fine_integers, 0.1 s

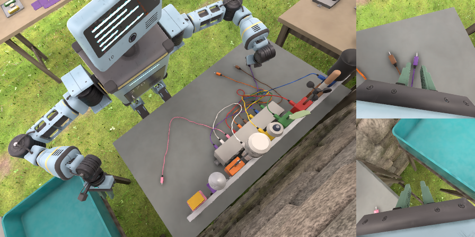R 443 -468 138, 38 -31 -87, -63 -78 0, 26. L 331 580 55, -43 27 -86, 54 84 0, 26. Base. Camera 730 -119 972, -40 14 -90, 61 78 -16
44271,-46798,13764,27171,-9557,7155,2572,33076,58012,5524,-7357,-25198,-1988,2572,0,0,0

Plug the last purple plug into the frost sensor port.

44246,-46823,13772,27171,-9558,7155,2572,32584,58373,4530,-7135,-25363,-2002,2572,9,1,0
